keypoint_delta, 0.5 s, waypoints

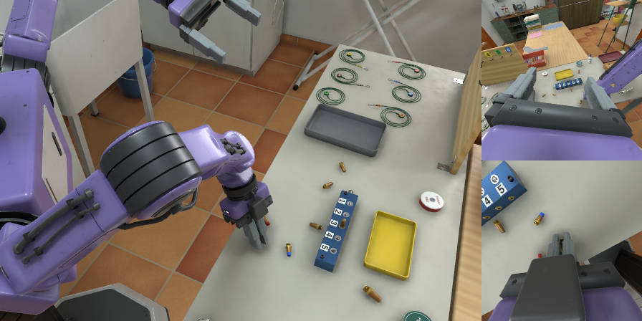R 47 759 500, 29 91 -31, -73 0 -68, 9. L -2 394 694, 80 32 -51, -60 32 -73, 94. Camera 786, 1 72 69, 100 -1 0

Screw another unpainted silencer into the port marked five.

R510511506478501476477501493 L500500500
